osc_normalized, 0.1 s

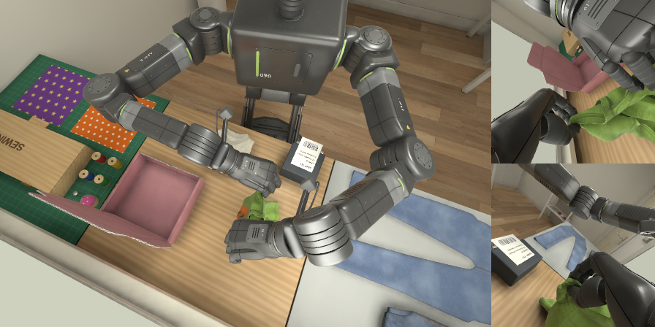R 431 14 209, 2 24 -97, 6 97 24, 0, tips 14 45 122, 22 56 126, 3 56 125, -13 48 122, -27 51 110. L 598 -10 238, 26 -5 -96, 7 100 -4, 0, tips 17 -43 122, 22 -58 126, 4 -56 124, -13 -52 122, -27 -54 110. Base. Camera 613 -1 779, -36 -8 -93, -19 98 -1

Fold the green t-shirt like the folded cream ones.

[0.000, 0.067, 0.059, 0.000, 0.000, 0.000, 1.00, 0.000, 0.000, 0.000, 0.000, 0.000, 0.000, 0.000, 0.000, 0.000, 0.000, 0.000, 0.000, 0.000, 0.000, 0.000, 0.002, 0.075, 0.062, -0.008, 0.000, -0.001, 1.00, 0.000, 0.000, 0.000, 0.000, 0.000, 0.000, 0.000, 0.000, 0.000, 0.000, 0.000, 0.000, 0.000, 0.000, 0.000, 0.000, 0.000, 0.000]
